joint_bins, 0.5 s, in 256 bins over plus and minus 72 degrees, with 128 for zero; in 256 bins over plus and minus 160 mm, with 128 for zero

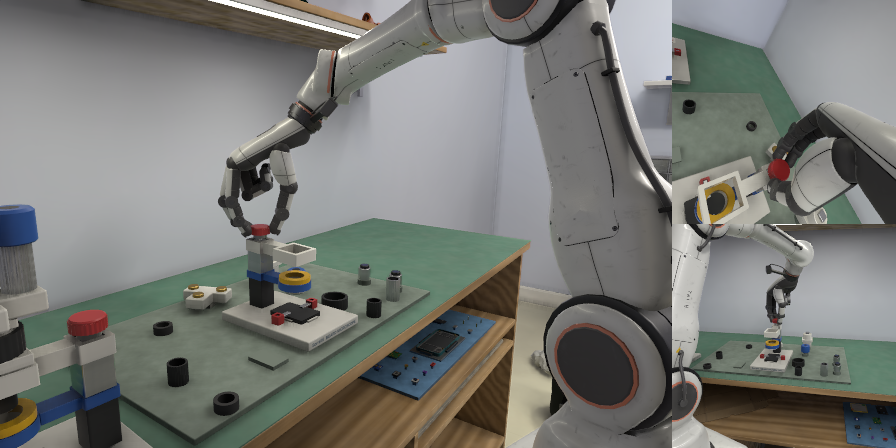R joints 3 14 89 16 75 -95, 644 95 179, 0 0 -100, 52 85 0, 28, tips 22 41 176, 34 90 178, 9 90 177, -14 61 79, -31 59 72. Torso joints 328. Base. Camera -117 462 359, 80 -56 -21, -57 -82 1

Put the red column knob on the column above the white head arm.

120 112 147 118 87 202 24 128 127 128 128 129 128 128 129 128 128 128 128 128 128 128 128 128 128 128
